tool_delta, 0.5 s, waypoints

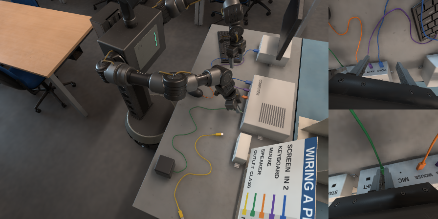R 318 966 568, 46 87 -19, 37 0 93, 8. L 339 877 842, 17 97 -19, 75 0 66, 75. Base. Camera 1868, -8 85 52, 100 10 0

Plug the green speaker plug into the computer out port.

R488500506500500500492 L500500500 B500500500
